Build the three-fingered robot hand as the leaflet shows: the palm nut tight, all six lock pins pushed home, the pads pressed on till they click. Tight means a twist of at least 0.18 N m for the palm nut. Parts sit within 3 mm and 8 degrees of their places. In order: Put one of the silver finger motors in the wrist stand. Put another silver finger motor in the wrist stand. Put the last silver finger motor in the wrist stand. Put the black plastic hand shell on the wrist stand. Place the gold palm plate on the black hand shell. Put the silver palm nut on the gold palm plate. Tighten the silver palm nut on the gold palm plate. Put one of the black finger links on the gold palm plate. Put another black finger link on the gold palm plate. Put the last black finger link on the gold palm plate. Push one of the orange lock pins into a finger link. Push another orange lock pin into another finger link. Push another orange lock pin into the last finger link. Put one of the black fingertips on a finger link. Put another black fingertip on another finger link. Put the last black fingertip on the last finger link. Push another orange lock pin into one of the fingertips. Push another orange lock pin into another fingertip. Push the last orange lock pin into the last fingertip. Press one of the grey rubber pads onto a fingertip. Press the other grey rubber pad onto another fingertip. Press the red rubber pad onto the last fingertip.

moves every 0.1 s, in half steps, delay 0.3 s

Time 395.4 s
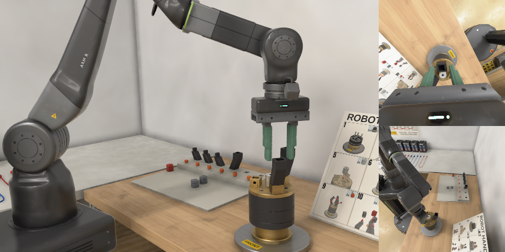C511 R545559468499600501401499487037e464457485

R494498577500492500500
R493512600500490500500
R490522613502488499500
R491526619502486499500
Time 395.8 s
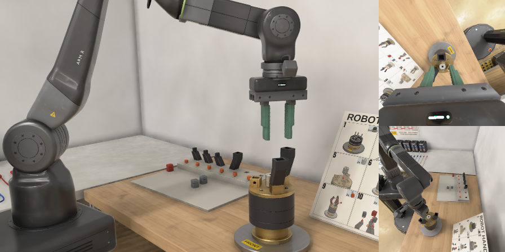C511 R545552475499600501401499484037e461455488

R491528619502484499500
R490530617503484501500
R490530617503484501500
R490528617502482499500
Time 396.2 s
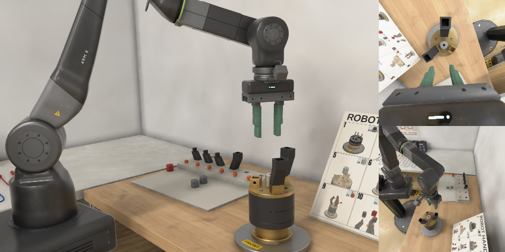C511 R544557500499600501403499475037e462456498

R490528617502482499500
R490528617503482501500
R490528617503482501500
R492528616502482499500
